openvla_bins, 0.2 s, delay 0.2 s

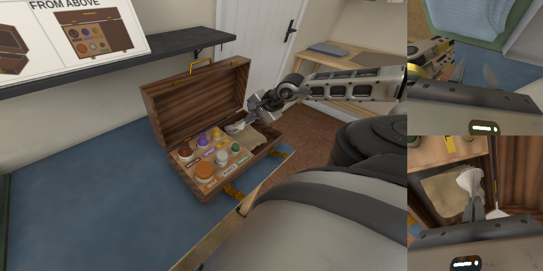R 175 -62 619, -31 34 89, -55 -83 12, 3. L -439 306 127, 26 52 82, -64 -54 55, 39. Base. Head -40 45. Camera 497, 0 -71 -71

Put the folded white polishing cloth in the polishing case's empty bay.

130 130 128 128 128 128 12 128 128 128 128 128 128 91 128 128 128 128 128
